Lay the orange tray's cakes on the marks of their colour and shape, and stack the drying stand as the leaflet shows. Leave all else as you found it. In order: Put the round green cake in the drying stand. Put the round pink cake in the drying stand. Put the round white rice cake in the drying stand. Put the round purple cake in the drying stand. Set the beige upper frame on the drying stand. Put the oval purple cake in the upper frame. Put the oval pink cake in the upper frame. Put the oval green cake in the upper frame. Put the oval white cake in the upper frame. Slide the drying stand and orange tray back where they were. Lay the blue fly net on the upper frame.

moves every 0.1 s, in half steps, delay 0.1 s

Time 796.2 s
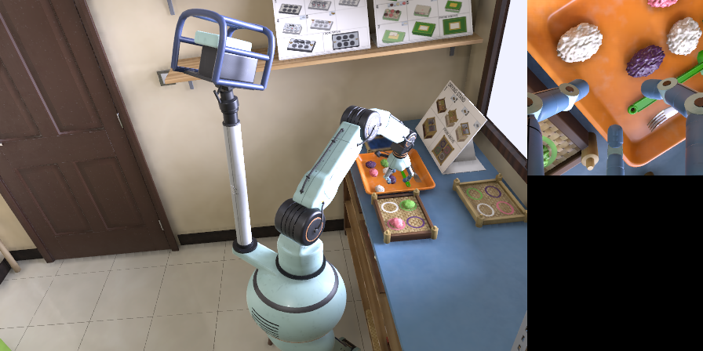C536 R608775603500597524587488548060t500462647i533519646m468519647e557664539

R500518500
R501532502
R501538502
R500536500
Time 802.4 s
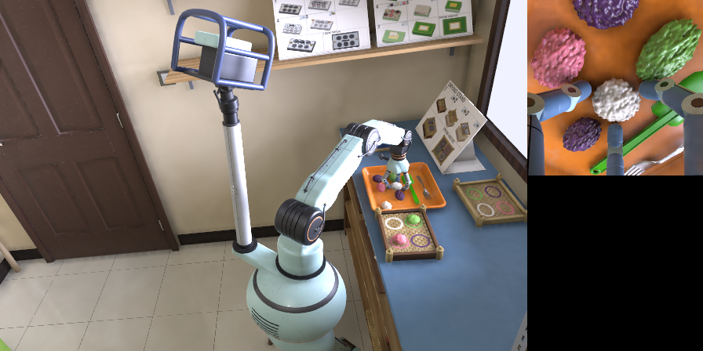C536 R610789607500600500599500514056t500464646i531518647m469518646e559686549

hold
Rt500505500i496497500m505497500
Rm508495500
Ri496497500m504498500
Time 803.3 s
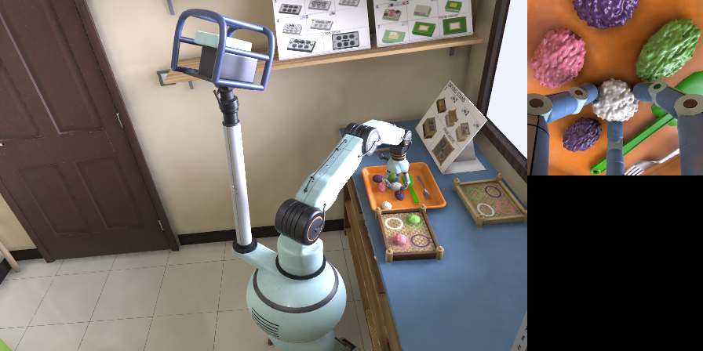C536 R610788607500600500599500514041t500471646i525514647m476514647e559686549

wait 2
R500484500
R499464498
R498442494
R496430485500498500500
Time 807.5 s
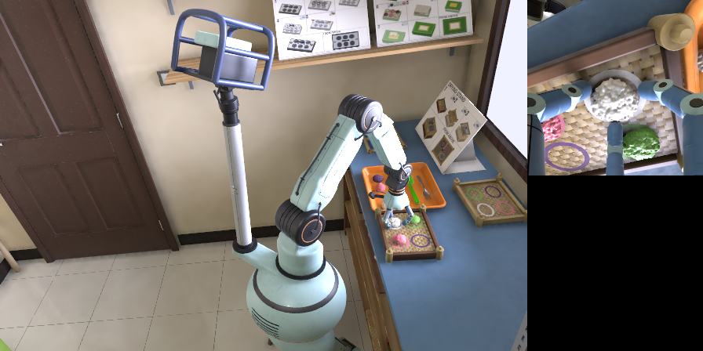C536 R591782544500600500579500561055t500464647i530518647m469518647e553645521

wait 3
R500496500
R500490500
R499472506
R499452516500498500500
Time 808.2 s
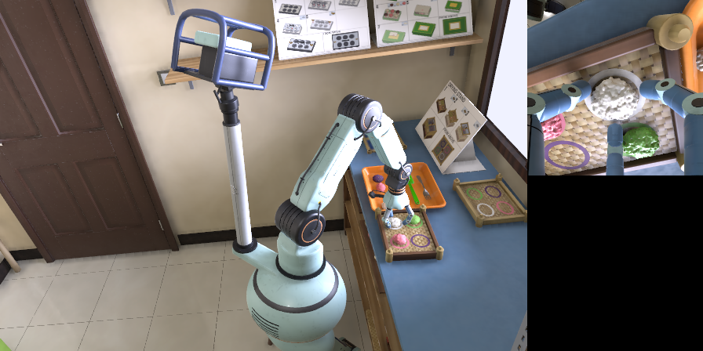C536 R591781544500600500579500561056t500464647i531518647m469518647e552644520

R501446544
R500454573500496500500
R500472597500494500500
R499492606500492500500
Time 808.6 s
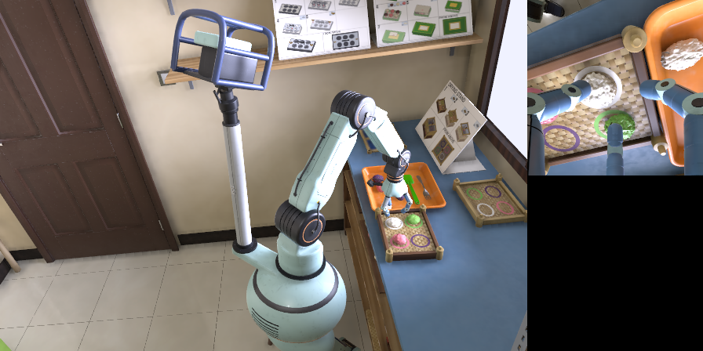C536 R591771553500600500578500563056t500464647i531518647m469518647e547641521

R499500608501492502500
R502500609501492502500
R500500610502492499500
R499500608502492499500
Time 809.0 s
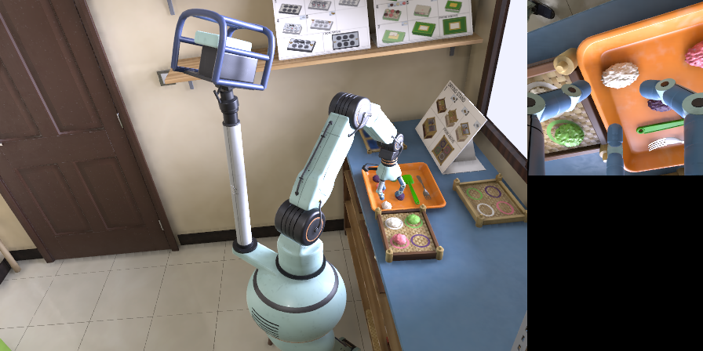C536 R591770576500600499574501567056t500464647i531518647m469518647e547648531

R499500608503492500500
R500502607503492500500
R500504607502492499500
R500508607500492500500
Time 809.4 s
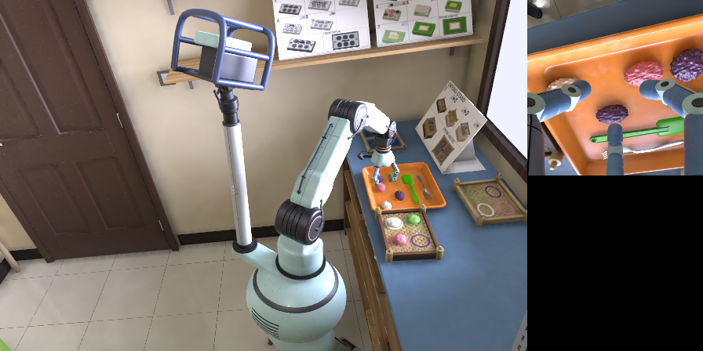C536 R591770600500600500570500572056t500464647i532518647m469518647e547659543

R499526596
R500540577502496499500
R500542553
R502534529
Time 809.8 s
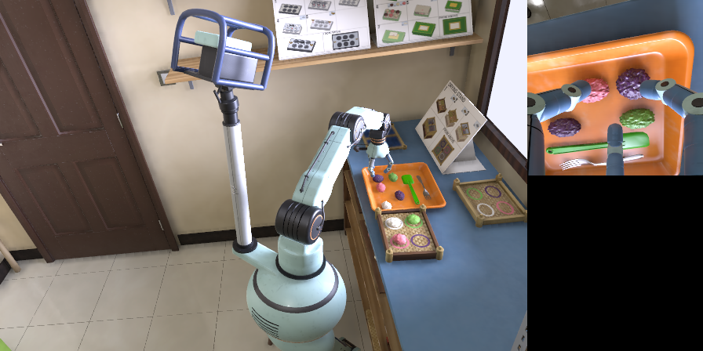C536 R591775620500600499567501575056t500464647i532518647m469518647e548678554

R502520513
R501508504
hold
hold
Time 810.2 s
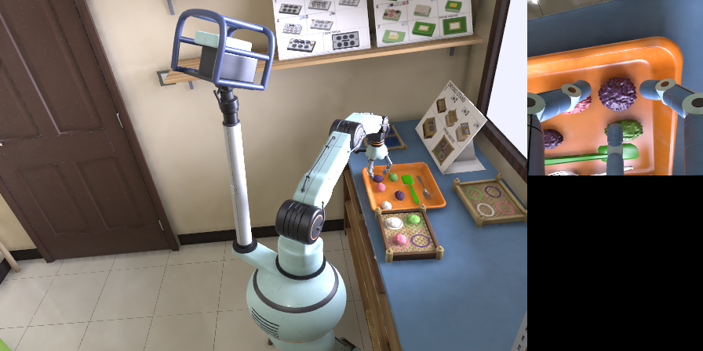C536 R591780624500600499566500575056t500464647i532518647m469518647e548684557

R507512500
R513526500501502502500
R511532502
R507530502502500499500
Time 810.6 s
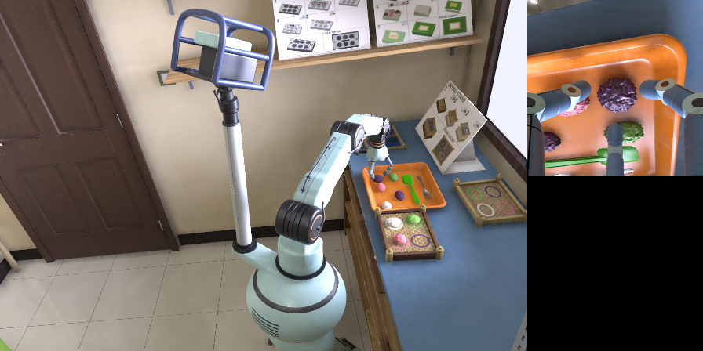C536 R592783624500600500567500574056t500464647i532518647m469518647e549687557

R503524500
R502518499
hold
R500502500
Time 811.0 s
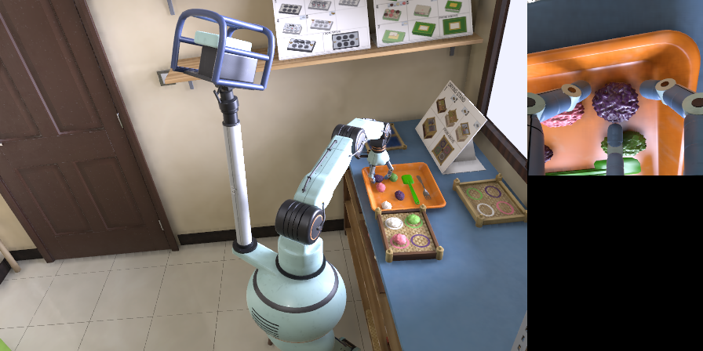C536 R593788625500600500567500574056t500464647i532518647m469518647e550690558

hold
hold
Rt500505500i495497500m505497500
hold
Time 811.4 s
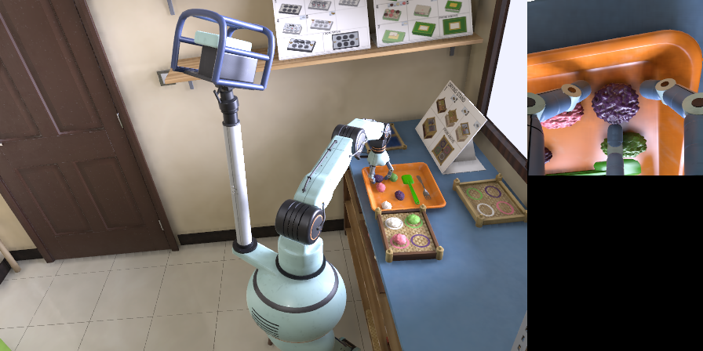C536 R593788625500600501567500574056t500464647i531518647m469518647e550690558

Rt500505500m505497500
Rt500505500i495497500m505497500
Rt500505500i495497500m505497500
Rt500504499i495497498m505497498
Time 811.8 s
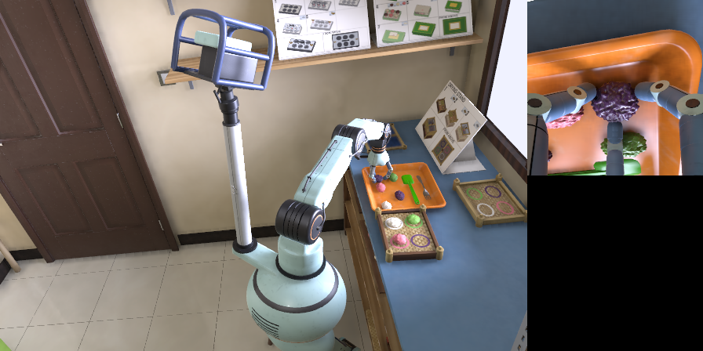C536 R593788625500600501567500574045t500470647i527515647m473515647e550690558

Rt500504499i495497498m506497498
Rt500504499i495497498m506497498
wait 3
R500480500
R502460499
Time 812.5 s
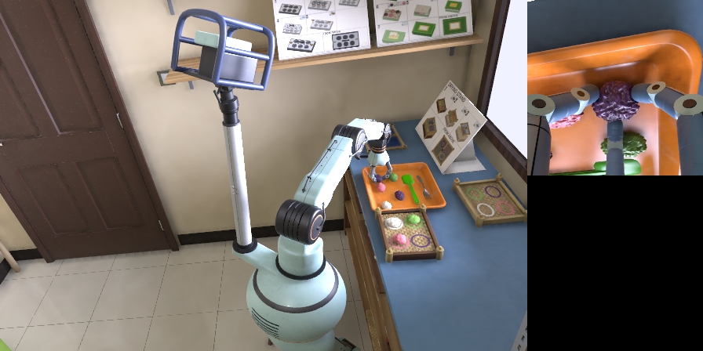C536 R593788625500600501567500574038t500473647i524513646m477514646e550690558

R501438492i496498499
R503428478
R509434448498504501500
R512456419498508501500t500503499
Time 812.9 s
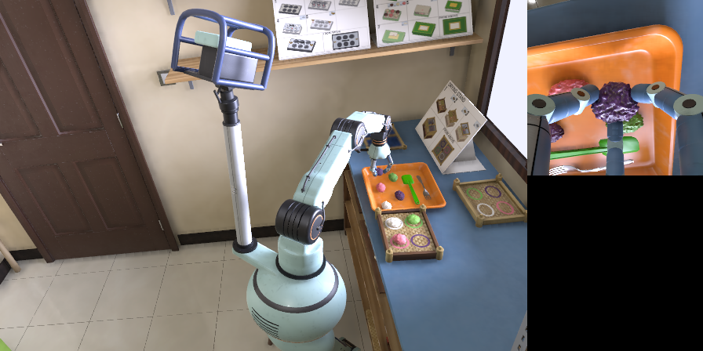C536 R594776623500600501567499575038t500473647i524513646m477513646e549681555

R514476399500510500500
R516492391500510500500
R514500392498510501500
R514500395498510501500
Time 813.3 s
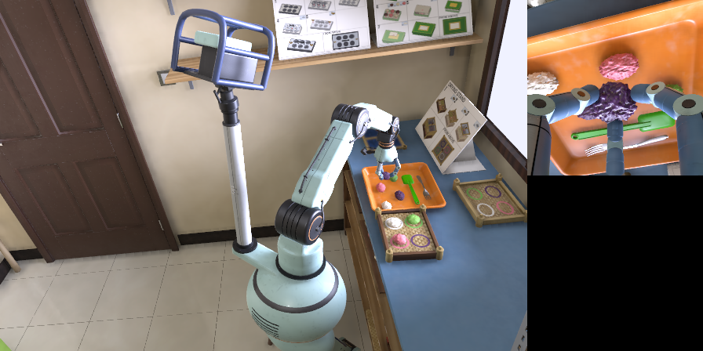C536 R597770602500600501572499570037t500474646i523513646m477513646e550662544

R515498394498510501500
R517498390497512500500
R517500390497512500500
R516500391498510501500
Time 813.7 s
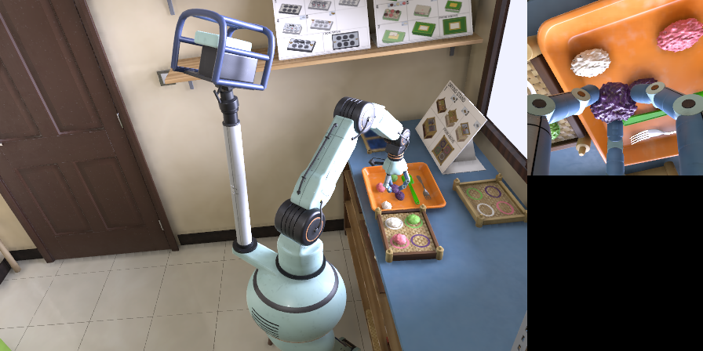C536 R600770579500600501577499564037t500474646i523513646m477513646e551652532

R516500391498510501500
R515500394498510501500
R514500392497512500500
R514500389497512500500
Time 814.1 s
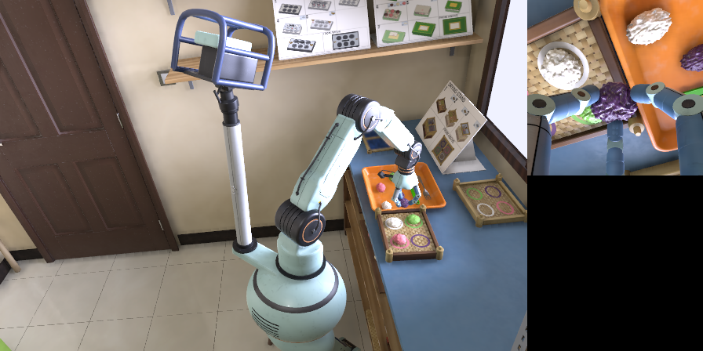C536 R603770555500600501582500558037t500474646i523513646m477513646e552645521

R516500391498510501500
R516500391498510501500
R516504398499510498500
R512512413499508498500
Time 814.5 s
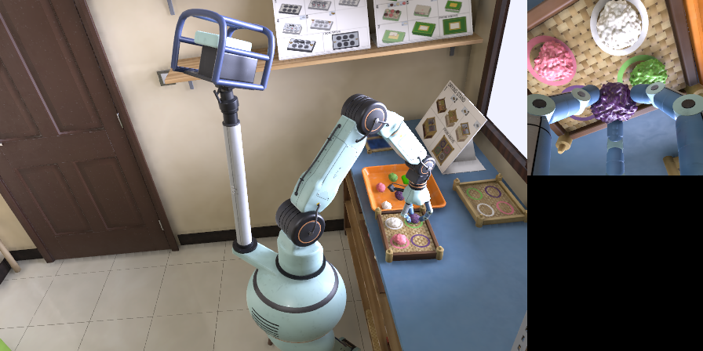C536 R606770532499600500586500551037t500474646i523513646m477513646e554641510

R508522441
R506526468498502501500
R503518488
hold
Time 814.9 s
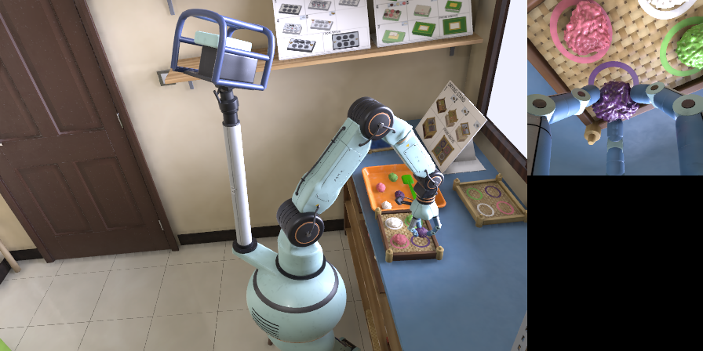C536 R608774518499600500588500547036t500474646i523513646m477513646e558642505

R499500498499500498500
hold
hold
R500512503
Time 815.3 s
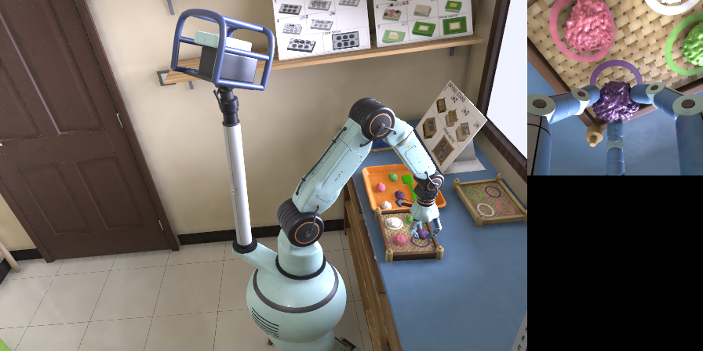C536 R608775517500600500588500547036t500474646i523513646m477513646e558642505

R500526503
R501530502
R500524500
R498518501
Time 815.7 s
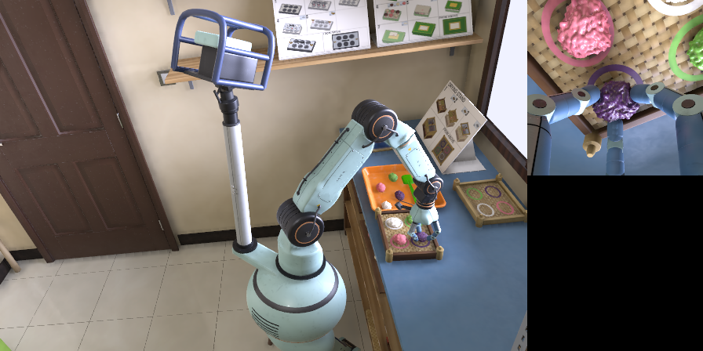C536 R608779518500600500588500547036t500474646i523513646m477513646e560645506

R498514501
R500508500
hold
hold
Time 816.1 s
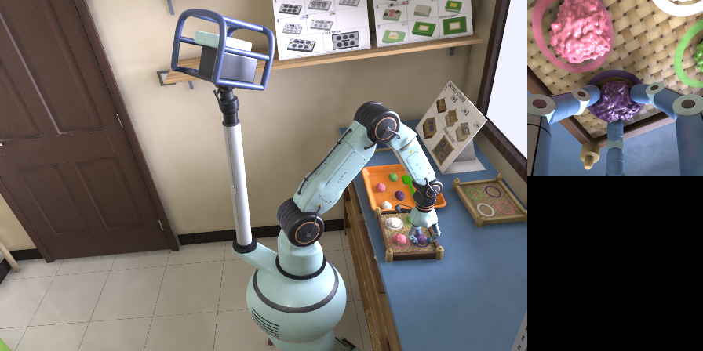C536 R608782518500600500588500547036t500474646i523513646m477513646e562646507

Rt500501499
Rt500498500i501501500m499501500
Rt500494500i505503500m495503500
Rt500493500i506504500m494504500
Ri506504500m494503500
Ri503502500m497502500
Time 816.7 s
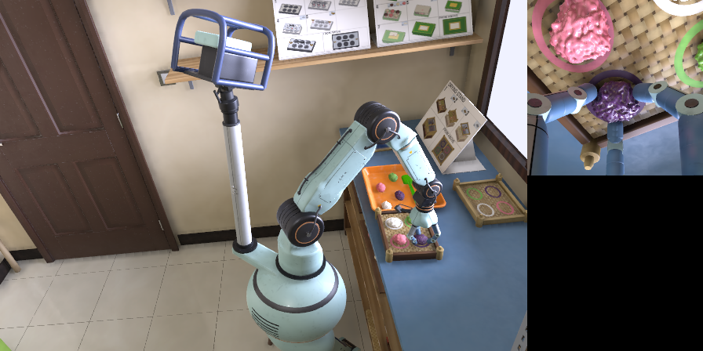C536 R608782518500600500588500547045t500469646i527515646m474515646e562646507

hold
hold
R500498500
R500496500
R502482503
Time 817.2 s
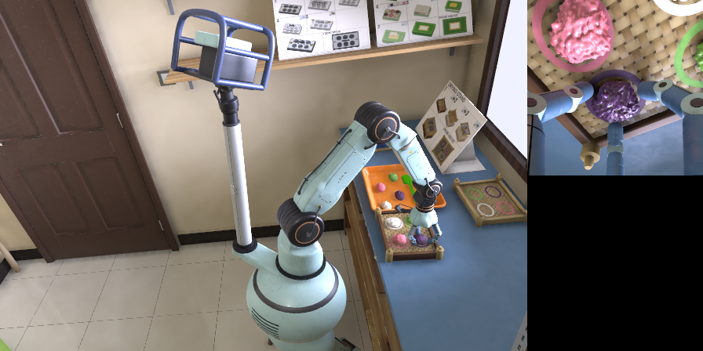C536 R608782518500600500588500547051t500467646i530517646m471517646e562646507

R506460505
R517450512502506499500
R530454523503514498500
R538466531505522496500
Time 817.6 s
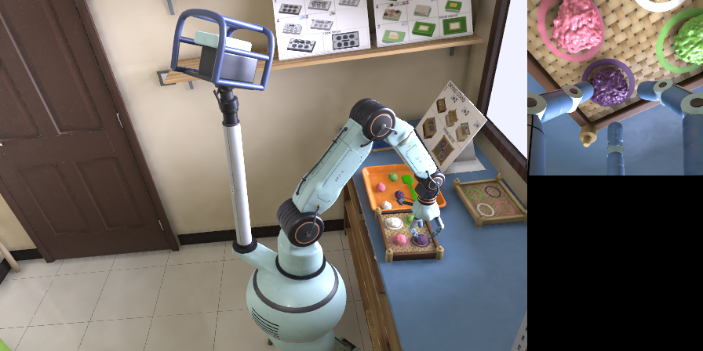C536 R610774520501600501590499544051t500466646i530517646m471517646e559643506

R542480533508530494500
R541490532510534493500
R538496531510534493500
R540498533508532491500
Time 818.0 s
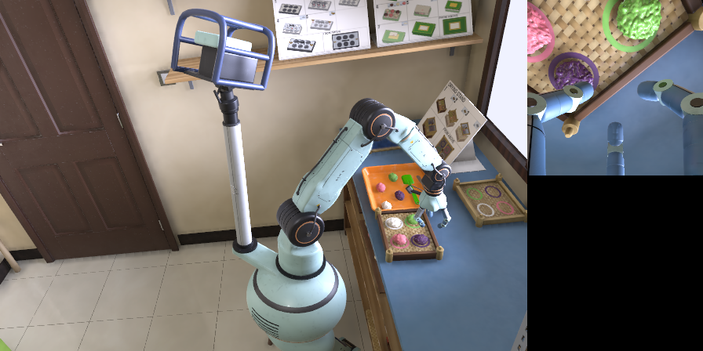C536 R620770527506600505597493523051t500466646i530517646m471517646e559643507

R540498533508532491500
R540498530510534493500
R541498532510534493500
R540498533508534491500
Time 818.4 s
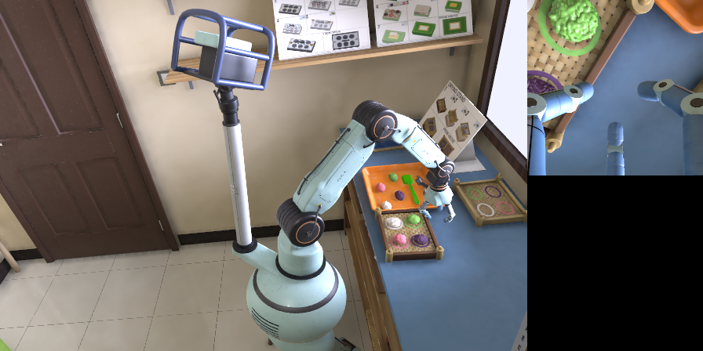C536 R629769534513599509599487497051t500466646i530517646m471517646e561646509

R540500533508534491500
R540498533508534491500
R541498532508534491500
R540498533508534491500
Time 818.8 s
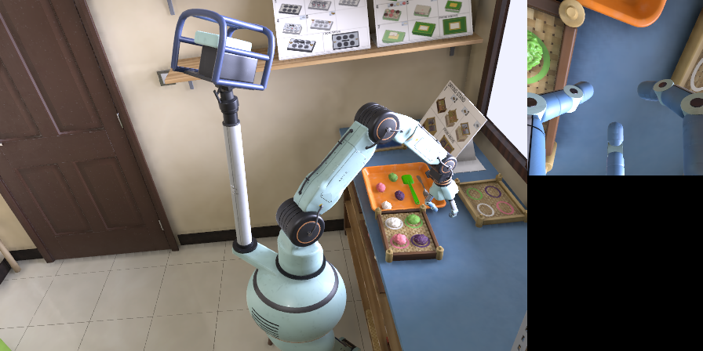C536 R638769541521597510594482471051t500466646i530517646m471517646e563650512

R538498531508532491500
R540500533510534493500
R541498534510534493500
R540500533508534491500
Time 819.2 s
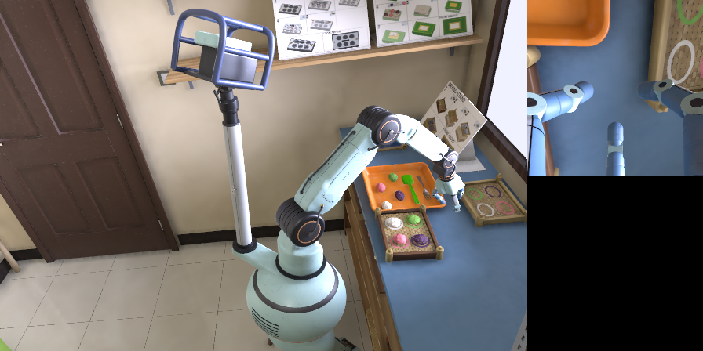C536 R647769548529595510583480447051t500466646i530517646m471517646e566654515

R542500533508536491500
R540504533508534491500
R540506533508534491500
R544510535507530492500
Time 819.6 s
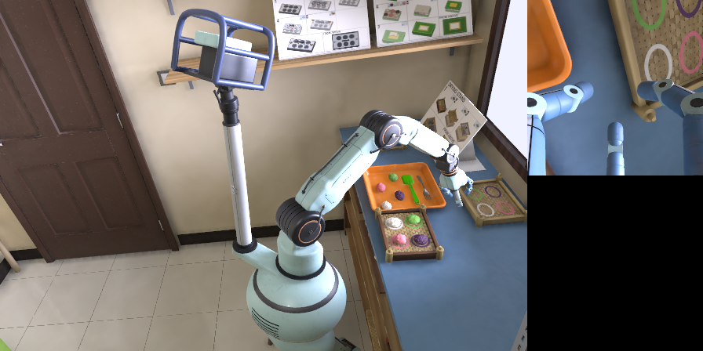C536 R656769555537593507565480427051t500466646i530517646m471517646e568660519

R546518538504518495500
R544522535502508496500
R535522526
R522516516
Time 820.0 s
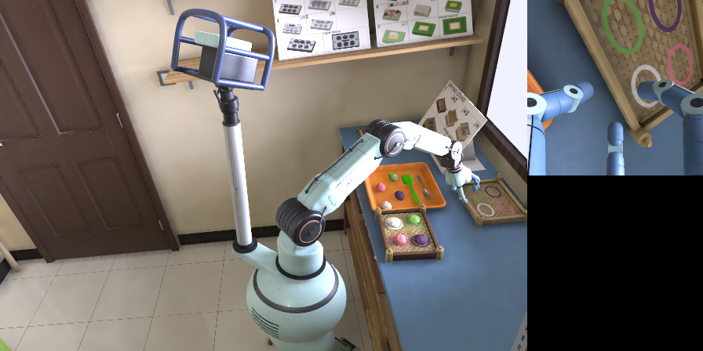C536 R665773563540592504555480419051t500466646i530517646m471517646e573672524

hold
R501500502
hold
hold
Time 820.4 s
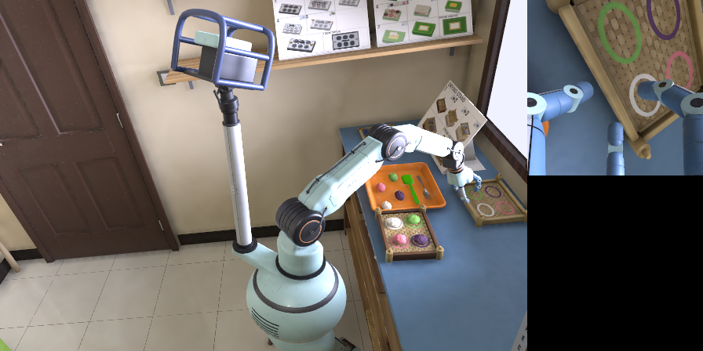C536 R667775564540591504555480419051t500466646i530517646m471517646e574676525

R500520500t500501500i498499500m502498500
R501542502t500509498i489494497m511493497
R500550503t500503499i496498499m504498499
R500546503t500510497i487493495m513493495
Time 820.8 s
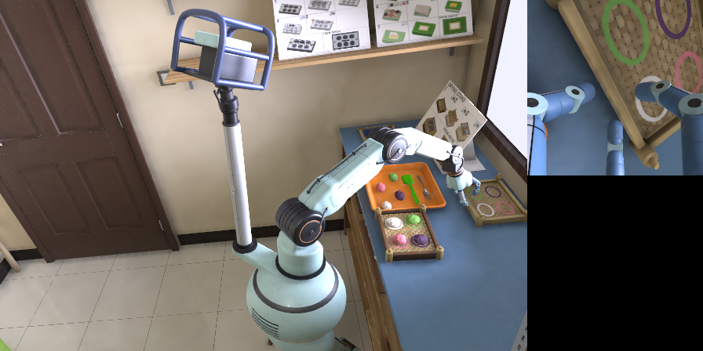C536 R667780564540591504555480419041t500471645i525514645m476514645e575679526

R498538501t500497502i504502502m496503502
R500526500t500497502
R500514500
Rm496502501
